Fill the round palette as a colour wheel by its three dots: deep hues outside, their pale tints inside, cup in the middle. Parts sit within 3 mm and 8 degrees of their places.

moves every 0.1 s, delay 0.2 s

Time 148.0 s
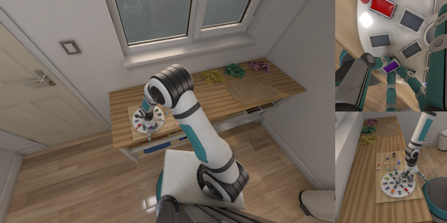C558 R467713348500600500595500530020t500483647i607465634m511515647r490515647l394466635e502563309

hold
hold
R501499499500501500500t500501500i501500499m499499500r500499500
Rt500501500i501500500m500500501r500500501
Rt500499500m500501500r500501500
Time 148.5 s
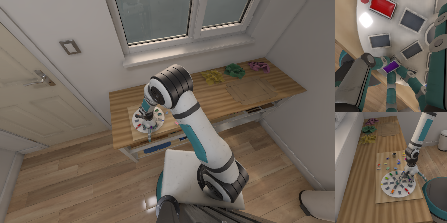C558 R467713348500600500595500530019t500483647i607465634m511514646r490514647l394466635e502563309

Ri501500499m501501500r499501500
Rt500499499m501502499
Rt500499500m502502500r498502500
Rt500496500m503503500r496504500
R500497499m502502500r496505500
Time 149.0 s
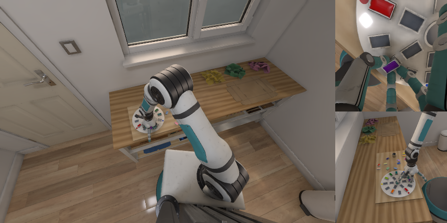C558 R467713348500600500596500529022t500481647i607465634m511515646r490515647l394466635e502563309

R500492499i502499498r498502500l497499498
R502486500i504499497m500501500l495498497
R509482502500498500500i504499496
R518483504500496500500i504499497l496499497
R529489507500494500500l498499498
